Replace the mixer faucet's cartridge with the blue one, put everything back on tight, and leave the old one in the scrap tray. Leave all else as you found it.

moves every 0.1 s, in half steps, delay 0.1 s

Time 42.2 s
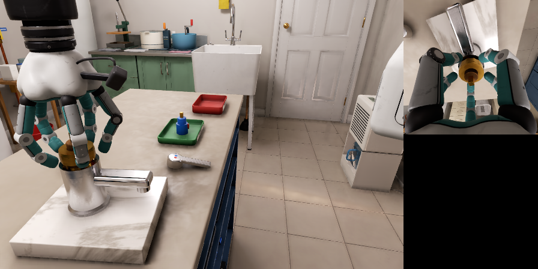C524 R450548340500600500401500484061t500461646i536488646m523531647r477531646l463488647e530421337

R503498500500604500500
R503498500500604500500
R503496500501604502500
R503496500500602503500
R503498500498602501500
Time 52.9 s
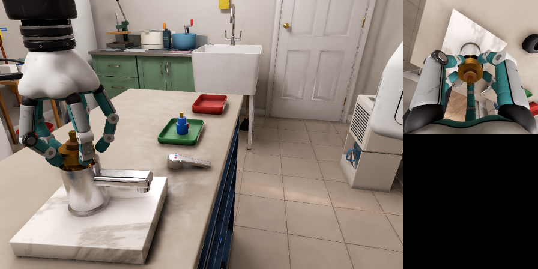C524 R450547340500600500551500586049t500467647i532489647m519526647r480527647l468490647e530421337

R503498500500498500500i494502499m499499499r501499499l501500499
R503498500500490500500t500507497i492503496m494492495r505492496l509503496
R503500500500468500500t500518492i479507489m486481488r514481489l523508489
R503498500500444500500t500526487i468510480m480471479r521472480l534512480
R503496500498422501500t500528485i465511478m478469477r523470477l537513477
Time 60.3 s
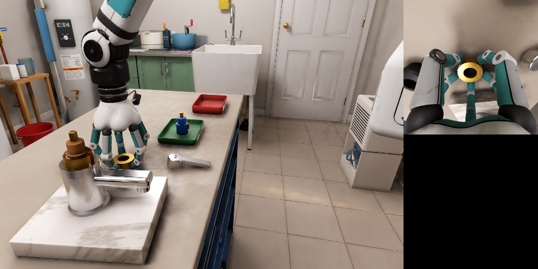C524 R453577384500600500538500407054t500464646i533489646m520528647r480529647l466489647e520442361

R503426490500504500500i501500500m501501500
R501410477500508500500
R500408461500512500500
R499410447500516500500
R500418437499518498500
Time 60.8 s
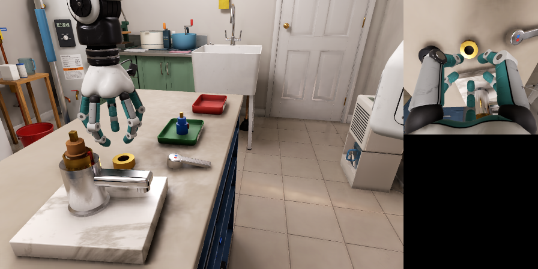C524 R452556377500600501531501405055t500465646i534489647m521529647r479529647l466489647e527429356

R498426431499518498500
R496432425500518500500
R499438418500520500500
R498444413498520501500
R496454415498518501500
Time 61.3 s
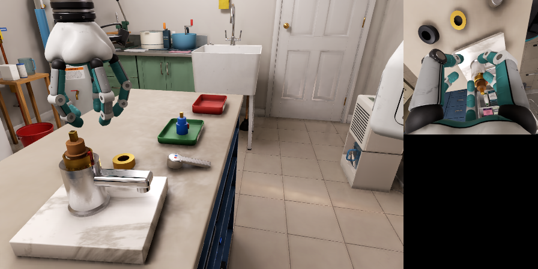C524 R451538357500600501513501401055t500465646i534489647m521529647r479529647l466489647e534418345

R497466419499518498500
R498484438499518498500
R498500460500514500500
R502506482498508501500
R504504495
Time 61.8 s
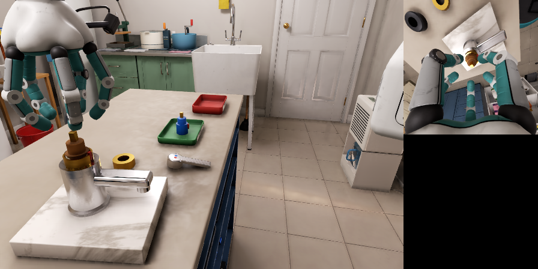C524 R450533340500600501498501400055t500465646i534489647m521529647r479529647l466489647e536415337

hold
R503498500500500500500
hold
hold
R503510500t500502500i497501500m498497500r502497500l503501500
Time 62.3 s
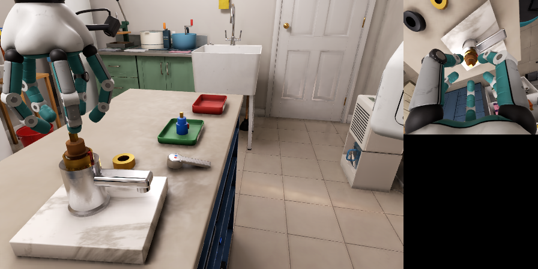C524 R450534340500600500497500400055t500465646i534489647m521529647r479529647l466489647e536415337

R501524502t500504500i495501500m497496500r503496500l505501500
R501538502r503496500
R503544500t500504500i495502500m497496500r503496500l505502500
R504538499t500504501i495502500m497496500r503496500l505502500
R503524500t500504501i495502500m497496500r503496500l505502500
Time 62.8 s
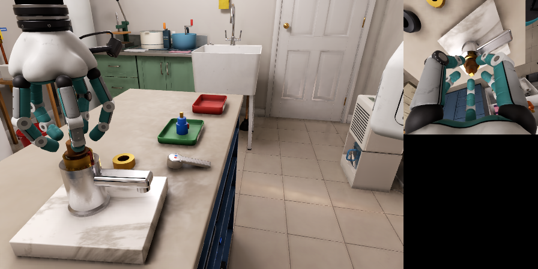C524 R450543340500600500497500400045t500469646i528491647m518524647r483525647l471491647e532418337

R503510500t500504500i495502500m497496500r503495500l505502500
Rt500506500i495502500m497496500r503495500l505502500
Rt500506500i495502500m497496500r503495500l505502500
Rt500505500i495501500m497496500r503495500l505501500
Rt500506500i495501500m497496500r503495500l505501500
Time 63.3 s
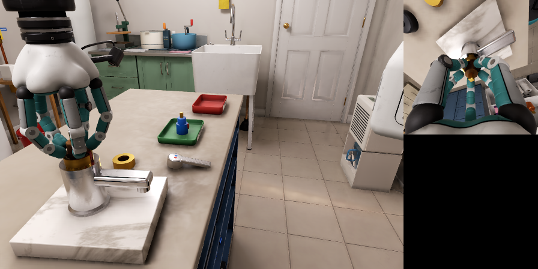C524 R450545340500600500497500400031t500476647i522493647m514519647r486519647l478493647e531420337

Rt500506500i495502500m497496500r503495500l505502500
Rt500505500i499500500m496496500r504495500l505502500
Rt500500499i500500499m499500499r501499499l506502499
Rt500507496i490503495m494492495r506492494l508502495
Rt500517490i476508486m486481486r514481485l520506486
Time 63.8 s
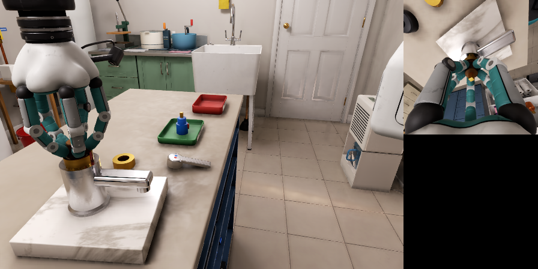C524 R450545340500600500498500400023t500481647i520493647m512517648r489515648l483495648e531420337

Rt500521488i471509481m483477482r517477481l525508482
Rt500519489i472509482
R503492500i472510481r518477481
R503484500t500522487i469511478m482475479r520474478l527509480
R503470500t500524485i467511476m481472476r521473475l530510477
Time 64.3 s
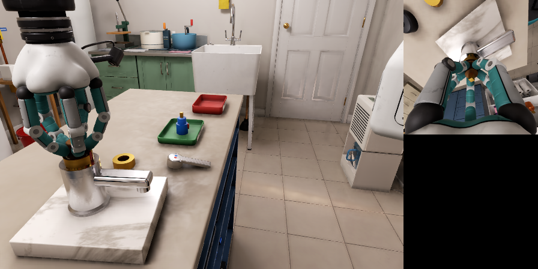C524 R450545340500600500498500400020t500483646i518494647m511515647r489514647l484495646e531420337

R503458500t500525483i465511473m479471473r522471473l533510474
R503458500
R503462500
R503468500
R503484500
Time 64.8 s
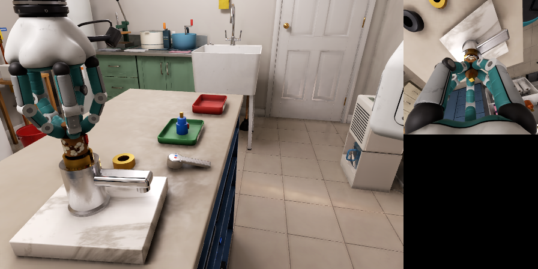C524 R450536340499600500498500400019t500483646i518494647m511515647r489513646l485495646e534416337

hold
R503504500
R504500502
R508494511m479470473r523472473
R514490527
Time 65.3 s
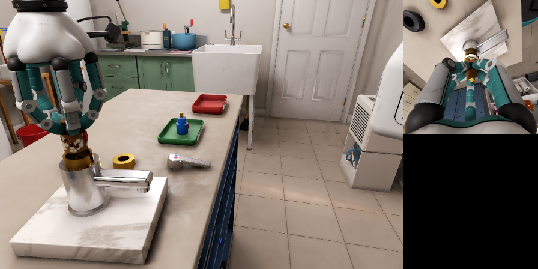C524 R450536340500600500498500400019t500483646i518494647m511515647r489513646l485495646e535416337

R524492552
R532498573
R538502588
R541502596
R540504599
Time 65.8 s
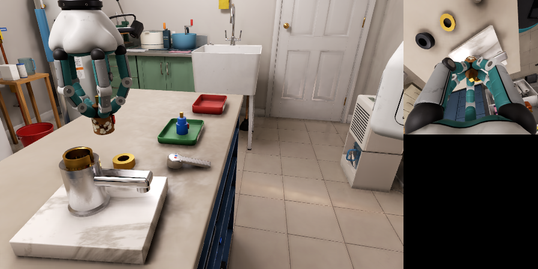C524 R457536358500600500498500400019t500483646i518494647m511515647r489514646l485495646e539413343

R540506599
R540506599
R542508598
R542508598
R542510598
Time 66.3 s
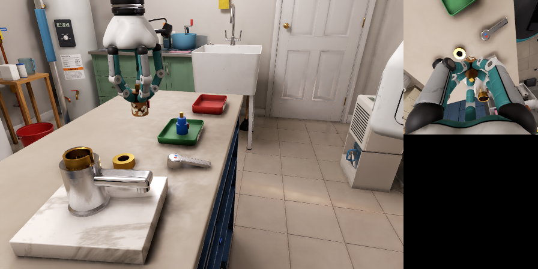C524 R467538385500600500498500400019t500483646i518494647m511515647r489514646l485495646e542413354

R540510599
R540510599
R542510598r524473473l532509475
R542512598
R540514599
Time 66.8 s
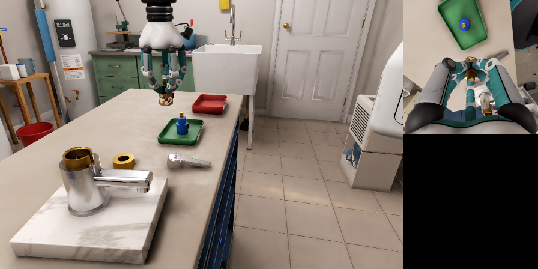C524 R478541412500600500498500400019t500483646i518494647m511515647r489514646l485495646e545415366

R542514598
R541516596
R539516597
R539516597
R541518596
